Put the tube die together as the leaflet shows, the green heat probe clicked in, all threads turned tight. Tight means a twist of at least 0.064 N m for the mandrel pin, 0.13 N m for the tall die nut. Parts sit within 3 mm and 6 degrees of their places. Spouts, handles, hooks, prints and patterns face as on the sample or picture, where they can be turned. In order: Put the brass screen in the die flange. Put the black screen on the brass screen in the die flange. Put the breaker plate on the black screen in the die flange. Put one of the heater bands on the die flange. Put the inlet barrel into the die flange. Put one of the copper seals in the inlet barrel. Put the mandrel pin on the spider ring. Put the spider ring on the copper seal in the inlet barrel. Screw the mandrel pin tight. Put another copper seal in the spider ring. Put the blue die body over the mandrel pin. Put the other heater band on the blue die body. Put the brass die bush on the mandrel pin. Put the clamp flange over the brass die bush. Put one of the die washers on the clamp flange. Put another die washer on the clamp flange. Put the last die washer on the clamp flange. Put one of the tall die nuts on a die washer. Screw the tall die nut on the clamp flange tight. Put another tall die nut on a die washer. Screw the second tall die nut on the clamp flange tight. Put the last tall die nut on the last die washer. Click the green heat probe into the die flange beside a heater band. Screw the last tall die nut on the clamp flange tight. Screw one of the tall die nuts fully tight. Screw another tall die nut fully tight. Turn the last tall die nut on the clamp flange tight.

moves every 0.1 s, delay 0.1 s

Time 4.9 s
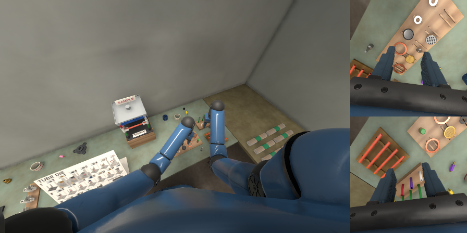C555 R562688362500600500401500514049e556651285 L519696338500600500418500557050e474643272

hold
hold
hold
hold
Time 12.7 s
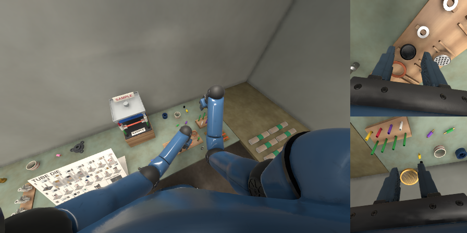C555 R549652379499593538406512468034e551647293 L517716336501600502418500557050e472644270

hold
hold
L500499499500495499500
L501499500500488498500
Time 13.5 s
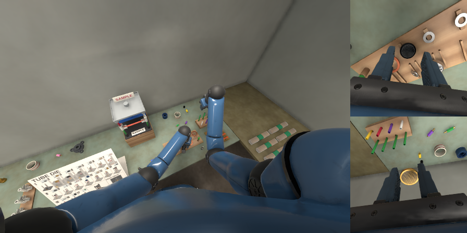C555 R549652379499592538406512469034e551647293 L517716336505600503402505519050e471645269

L502497501497452493500
L501498500497451493500
L501499500496451493500
R500500500 L501499501495452492500
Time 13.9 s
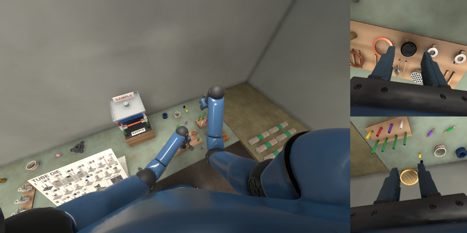C555 R549652379499592538406512469034e551647293 L518715337513599505416514448050e468647267

L501499502495452492500
L501500501494452492500
L501501502493453491500
L500502502492453490500
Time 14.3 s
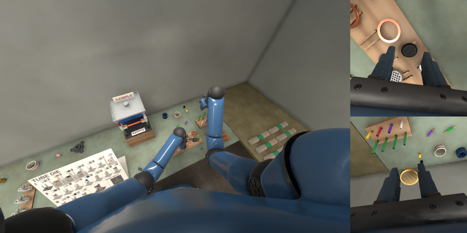C555 R549652379499592538406512469034e551647293 L519715338520598509474514404050e466648264

L500503502492457491500
L500503501493463493500
L501502501495474495500
L501501500497484496500
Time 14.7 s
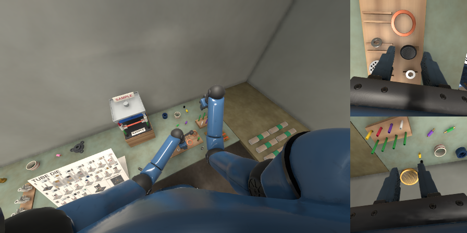C555 R550652379499592538406512469034e551647293 L519716338525596512535503406050e464649263

L500500500498492498500
hold
L500500500
hold
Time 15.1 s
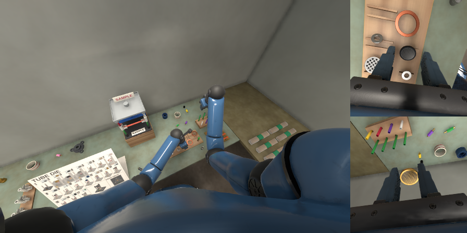C555 R549652379499592538406512469034e551647293 L519716338527596513545500410050e463650262

hold
L500503500
L501507500
L503512501
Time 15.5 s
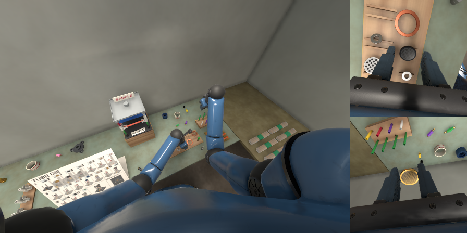C555 R549652379499592538406512469034e551647293 L519718338527596513544500410050e464650262

L504514501
L503512501
L502509501
hold
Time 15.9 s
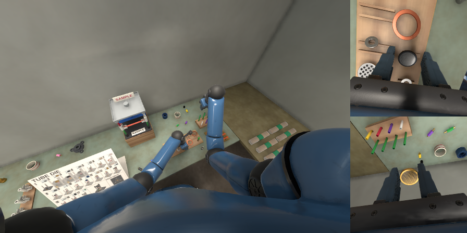C555 R549652379499592538406512469034e551647293 L520723339527596513544500410050e465649264

L500503500500500500474
hold
hold
hold
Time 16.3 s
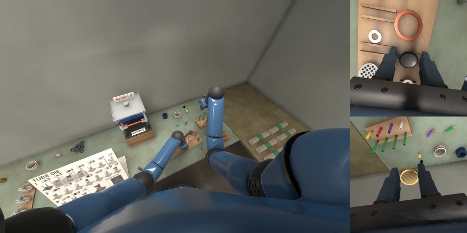C555 R550652379499592538406512469034e551647294 L521723340526595514544501410036e465648265

hold
hold
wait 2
L500496498
L498488498500501500500
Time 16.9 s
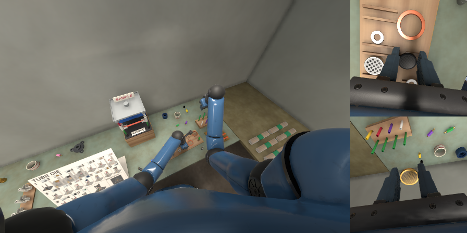C555 R550652379499592538406512469034e551647294 L521723340527595514544500410035e465648265

L491475497502505502500
L482467494504509504500
L472466489505514505500
L462468486507519507500
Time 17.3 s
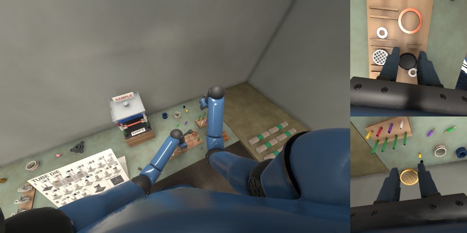C555 R549652379499592538406512468034e551647293 L516714338525596514538504407035e462651260

L457470485507521508500
L456472484507521509500
L455473485507521509500
L455474484506520509500
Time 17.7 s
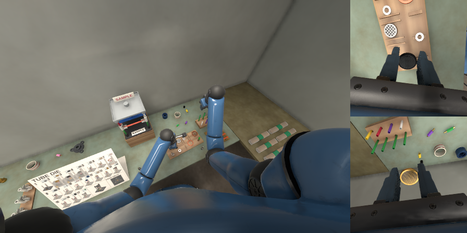C555 R550652379499592538406512468034e551647293 L499700331519596518508517402035e454655249

L455474484505520510500
L455474484505520510500
L455474484505520510500
L454474484505520510500
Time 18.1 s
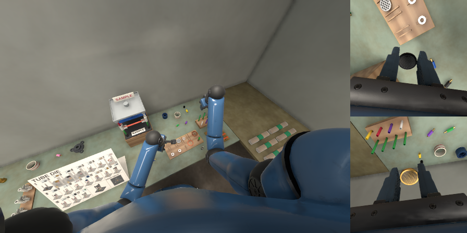C555 R549652379499592538406512468034e551647293 L479689324512597522475525406035e449656239

L454474484504520510500
L455474484504520510500
L458476485503518510500
L462478486502516510500
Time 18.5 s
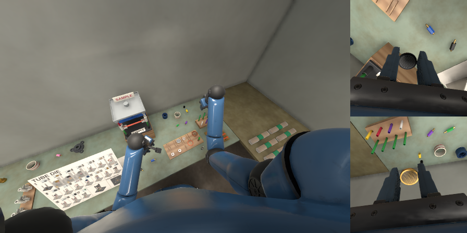C555 R550652379499592538406512468034e551647293 L460677317506596526445525420035e446656231

L471484490502512508500
L482490494501507505500
L492495497500503502500
hold
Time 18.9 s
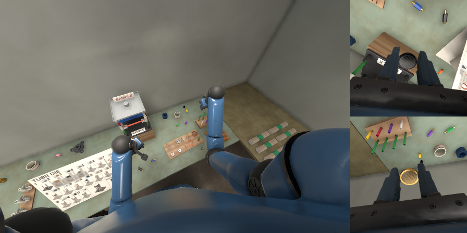C555 R550652379499592538406512469034e551647293 L447670313500596528429520432035e446656228

hold
hold
B499501500
B498504500
B497508500
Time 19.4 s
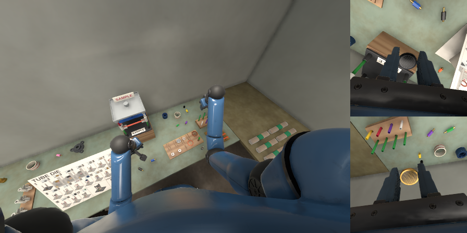C555 R549652379499592538406512468034e551647293 L447670312500596528429520433035e446656228

B495511500
B494514500
L498500499 B492516500
B491519500
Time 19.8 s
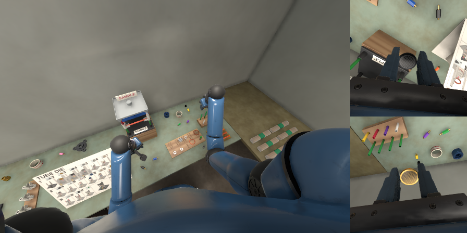C555 R549652379499592538406512468034e552647294 L447670312500596528429520433035e447656229

B490522500
B489525500
B488527500
B486530500
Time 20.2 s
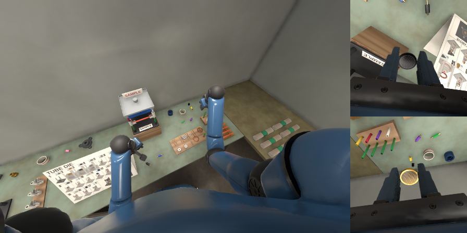C555 R549653379499592538406512468034e552647294 L446670312500596528429520433035e447656229

B485533500
B484535501
B483537501
B482538500
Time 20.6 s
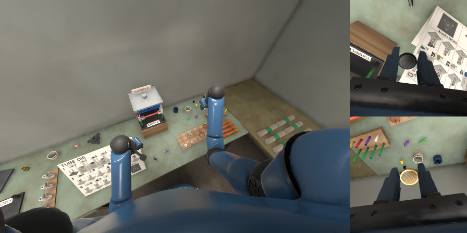C555 R549652379499592538406512468034e553647295 L447670312500596528429520433035e448656229

B482540500
B481543500
B480545500
B479546500
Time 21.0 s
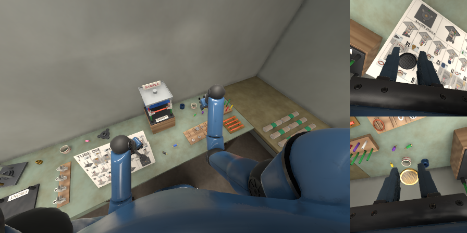C555 R549653379499592538406512468034e553647295 L446670312500596528429520433035e448656229

B478547501
B478548501
B477549500
B477550500
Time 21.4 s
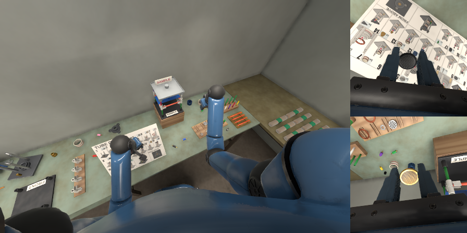C555 R550652379499592538406512469034e554647295 L447670312500596528429520433035e449656230

B477550500
B477551500
B477551500
B476551501
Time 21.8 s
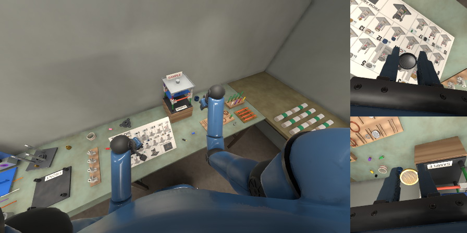C555 R549652379499592538406512469034e554647295 L447670312500596528429520433035e449656230

B476551501
B477551500
B477551500
B477549500
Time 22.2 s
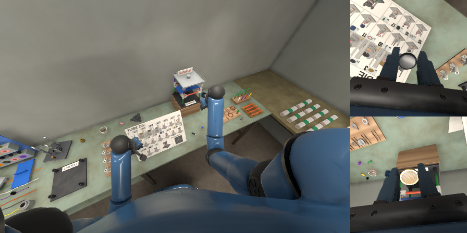C555 R549652379499592538406512469034e554647295 L447670312500596528429520433035e449656230

B478549501
B478548500
B479547500
B479545500
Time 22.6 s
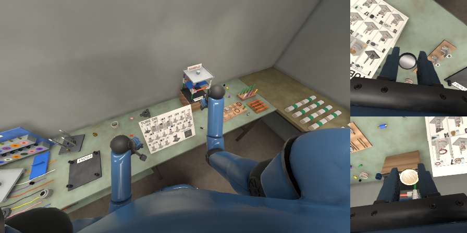C555 R550652379499592538406512469034e554647295 L447670312500596528429520433035e449656230

B480543501
B481542501
B482541500
B482539500
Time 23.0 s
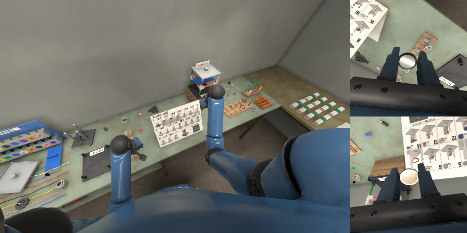C555 R549652379499592538406512469034e553647295 L447670312500596528429520433035e449656230

B483536500
B484534500
B486532500
B487529500
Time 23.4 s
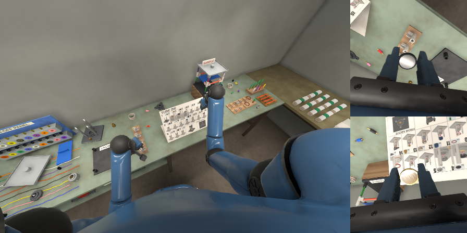C555 R550652379499592538406512469034e553647295 L447670312500596528429520433035e448656230

B488526500
B489524500
B490522501
B491519501
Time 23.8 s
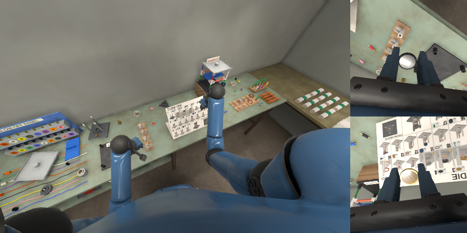C555 R550652379499592538406512469034e553647294 L447670312500596528429520433035e448656229

B493515500
B494512500
B496510500
B497507500
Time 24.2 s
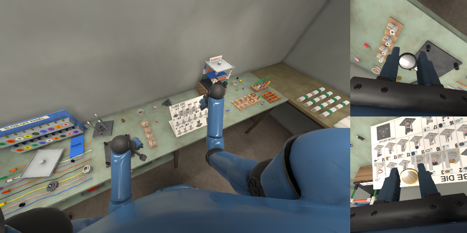C555 R550652379499592538406512469034e552647294 L447670312500596528429520433035e447656229

hold
B500502500
B504505502
B509512505
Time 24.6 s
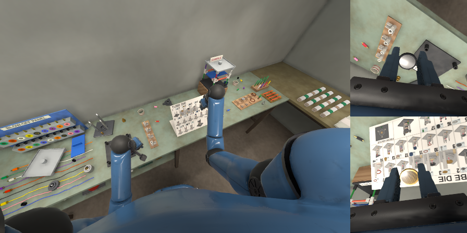C555 R549652379499592538406512469034e551647293 L447670312500596528429520433035e447656228

B514518509
B518524511
B523530514
B527535516
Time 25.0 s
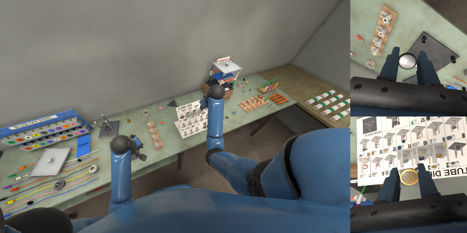C555 R549652379499592538406512468034e553647292 L446670312500596528428520433035e447656228

B529539517
B531542518
B533545520
B535546522
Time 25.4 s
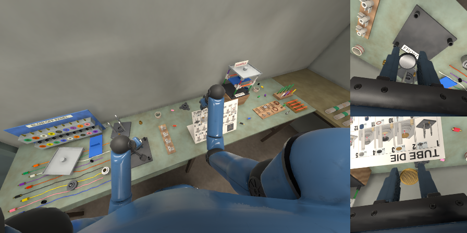C555 R549652379499592538406512468034e554647292 L446670312500596528429520433035e449656227

B536547522
B536548522
B535547522
B534545521
